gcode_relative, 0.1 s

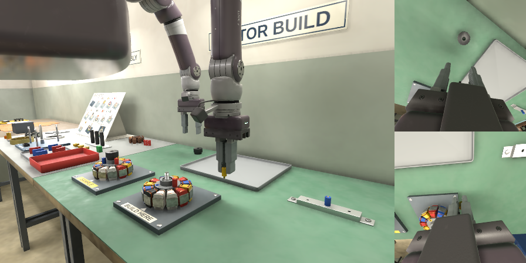R 374 -62 82, 0 0 -100, 37 -93 0, 10. L 495 299 110, -1 0 -100, 57 -82 0, 46. Base. Camera 36 -474 259, 52 84 -17, 85 -53 -2

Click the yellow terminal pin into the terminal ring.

T1 G91 G1 X-18.3 Y15.8 Z-0.3 A0.2 B0.2 C4.3 S0.0
